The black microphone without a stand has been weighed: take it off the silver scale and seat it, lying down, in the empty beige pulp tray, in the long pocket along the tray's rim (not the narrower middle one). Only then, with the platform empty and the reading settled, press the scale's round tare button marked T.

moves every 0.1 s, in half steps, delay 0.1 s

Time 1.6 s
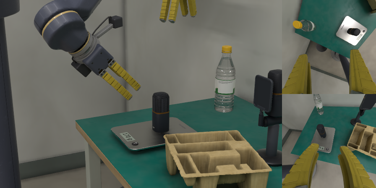C518 R493577515557564552557515419060e482495554 L530548590500600500447500415110e501499671

R532546589504484455500
R529544577502488468500
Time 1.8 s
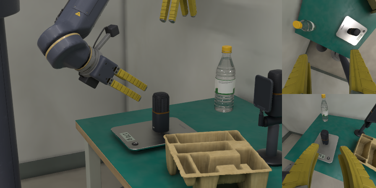C518 R496582525564552557564505424060e482496553 L530548590500600500447500415110e501499671

R526540559501494481500
R521532540500498492500
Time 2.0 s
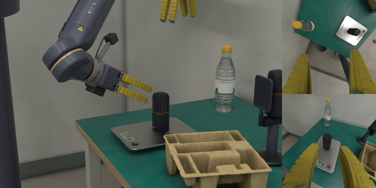C518 R499587532566547559567501425060e482500556 L530548590500600500447500415110e501499671

R512520522
R506510509
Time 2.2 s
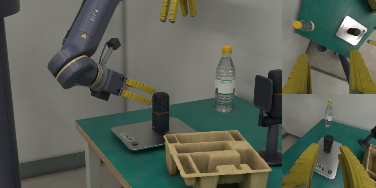C518 R501589535566546559567500426060e482503559 L530548590500600500447500415110e501499671

hold
hold
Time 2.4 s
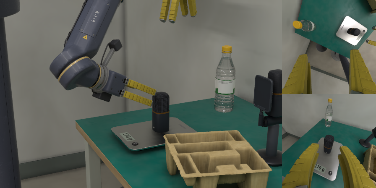C518 R501589535566546559567500426060e482503560 L530548590500600500447500415110e501499671

R502502501
R514512513
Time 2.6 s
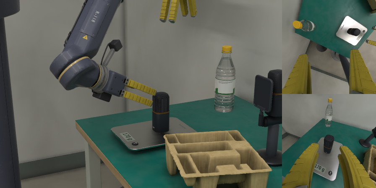C518 R501590535566546559567500425060e481504560 L530548590500600500447500415110e501499671

R530524527
R541532537500502500500
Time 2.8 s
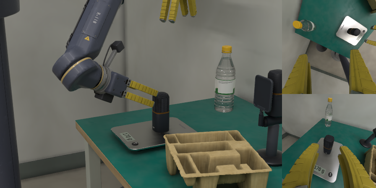C518 R505593538566546559567500426060e481507564 L530548590500600500447500415110e501499671

R546534539
R541530537
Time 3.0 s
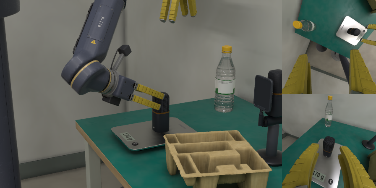C518 R509595542566546559566500425060e480511571 L530548590500600500447500415110e501499671

R536526532
R525518522e495510520
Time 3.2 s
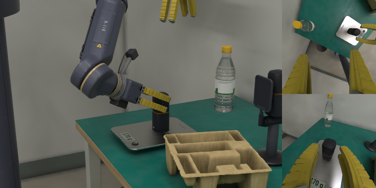C518 R513598545566546559566500425060e478514575 L530548590500600500447500415110e501499671

R516512514
R510504506
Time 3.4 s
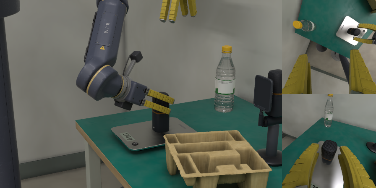C518 R515600547566546559566500425060e478514576 L530548590500600500447500415110e501499671

R503502503
hold
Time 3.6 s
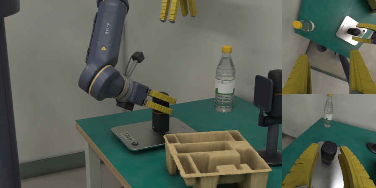C518 R515600547567546558566500425060e478514576 L530548590500600500447500415110e501499671

hold
R500500500500500500470
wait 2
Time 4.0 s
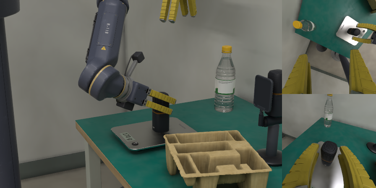C518 R515600547567546559566500425060e478514576 L530548590500600500447500415110e501499671

hold
hold
